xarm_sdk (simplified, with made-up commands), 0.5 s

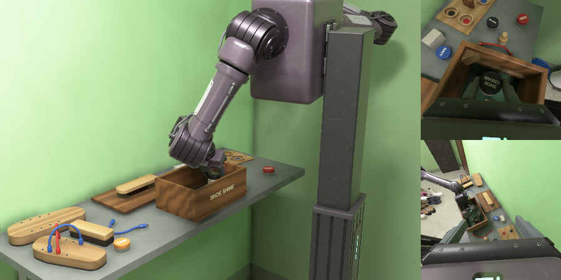R 323 -297 488, 49 55 -67, 81 -58 11, 110. L 345 -104 75, 4 -55 -83, -100 -7 0, 49. Base. Camera -423 1340 729, 45 -84 -31, -88 -48 0
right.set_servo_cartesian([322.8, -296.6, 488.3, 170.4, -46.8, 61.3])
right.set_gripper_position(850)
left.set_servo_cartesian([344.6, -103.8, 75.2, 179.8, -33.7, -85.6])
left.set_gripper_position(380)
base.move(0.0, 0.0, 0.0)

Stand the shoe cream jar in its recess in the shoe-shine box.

right.set_servo_cartesian([322.6, -295.9, 488.5, 170.2, -46.8, 61.4])
left.set_servo_cartesian([344.9, -103.1, 69.5, 179.8, -33.8, -85.5])
left.set_gripper_position(300)
